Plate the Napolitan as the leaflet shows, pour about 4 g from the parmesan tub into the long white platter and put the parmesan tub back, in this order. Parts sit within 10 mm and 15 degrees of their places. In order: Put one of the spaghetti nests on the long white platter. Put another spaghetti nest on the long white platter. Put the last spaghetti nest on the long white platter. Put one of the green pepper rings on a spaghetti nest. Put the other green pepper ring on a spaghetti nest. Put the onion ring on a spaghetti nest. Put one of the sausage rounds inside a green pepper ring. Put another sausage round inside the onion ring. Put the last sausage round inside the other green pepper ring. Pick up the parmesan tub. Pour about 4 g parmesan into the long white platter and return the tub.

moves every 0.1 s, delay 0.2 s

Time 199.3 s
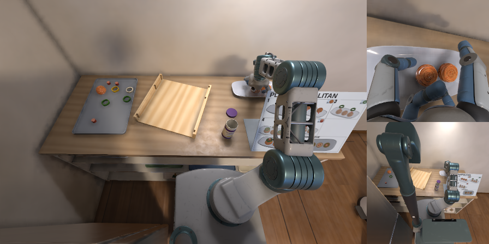C558 R614666418533586537575500433074t500453657i600500655m500546658r524500599e582574333 E500558

hold
R491489497500498500500
R480478494500497500500
R465478489500497500500
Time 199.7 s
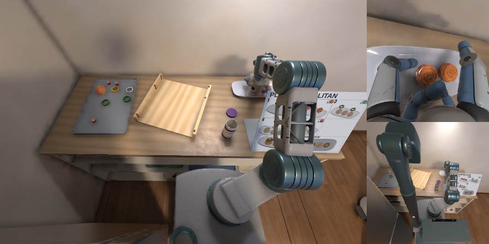C558 R612665418533586538575500434072t500455657i600500655m500545658r524500599e582572332 E500558

R454485487499498500500
R449490485499498500500e478489485
R448491484500498500500
R449492483500498500500
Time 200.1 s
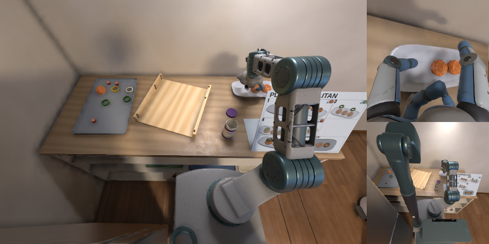C558 R594657413531586539578500438072t500455657i600500655m500545658r524500599e574566325 E500558

R448493484499497500500
R447494483499496500500
R449493482499495500500
R449493482499494500500
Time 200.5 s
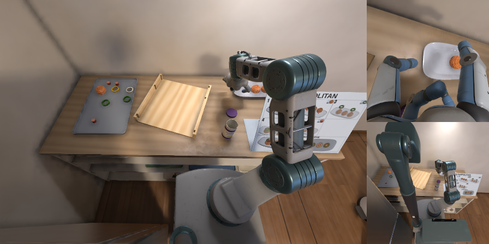C558 R572654405529586541581500441072t500455657i600500655m500545658r524500599e564561319 E500558

R449494482499493500500
R449494482499492500500
R449494482499492500500
R449494481499491500500
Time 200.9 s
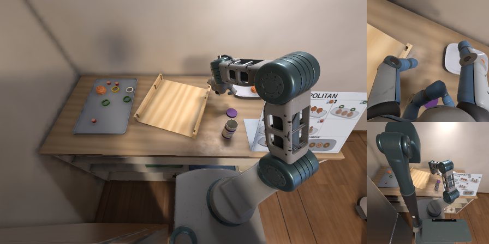C558 R549651397525587543587500450072t500455657i600500655m500545658r524500599e557558315 E500558

R450494480499490500500e485499490
R450495480499489500500e485501491
R450496480499489500500
R449496482499488500500
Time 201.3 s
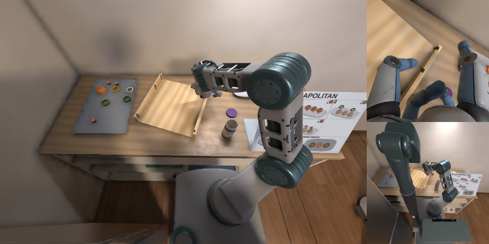C558 R527648389519587546593499463072t500455657i600500655m500545658r524500599e550557310 E500558

R449496481499488500500
R449497481499487500500
R449498481499487500500
R449499481499487500500
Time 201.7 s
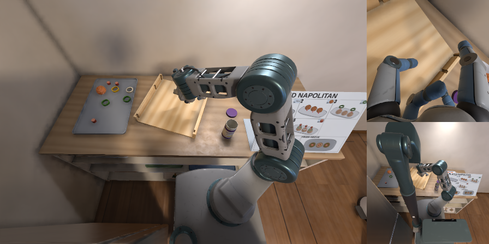C558 R504647381510587547598499481072t500455657i600500655m500545658r524500599e543556308 E500558

R449500482499486500500
R449501483499486500500
R449502483499486500500
R449503483499486500500
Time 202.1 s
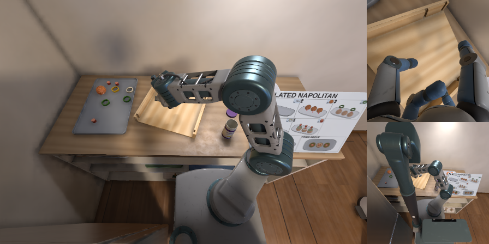C558 R482647373501588547600498501072t500455657i600500655m500545658r524500599e533558308 E500558

R449503483499486501500e477510500
R449504483499485501500
R449506484500485501500
R449507485500485500500
